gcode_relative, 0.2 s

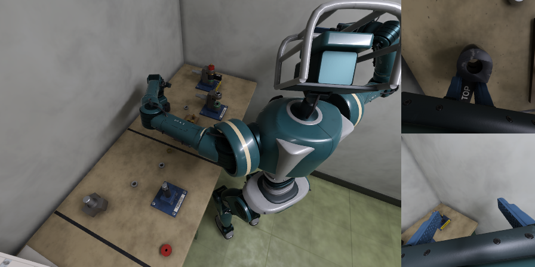R 318 -359 488, 95 -6 -29, -7 -100 -2, 110. L 590 338 43, 0 2 -100, -96 -26 -1, 22. Base. Camera -191 433 819, 55 -24 -80, -40 -92 0

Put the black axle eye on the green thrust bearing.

T2 G91 G1 X-32.7 Y-27.1 Z17.2 A-0.2 B0.2 C15.6 S0.0
